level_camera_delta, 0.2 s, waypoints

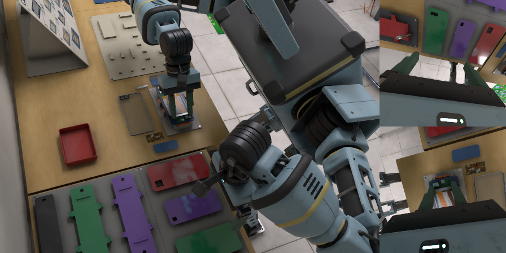R 55 823 695, 15 91 -39, -93 0 -36, 40. L 144 715 360, 0 100 0, -36 0 93, 110. Base. Camera 867, 7 79 61, 100 -9 0

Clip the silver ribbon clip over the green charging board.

R499500500500500500514 B500500500
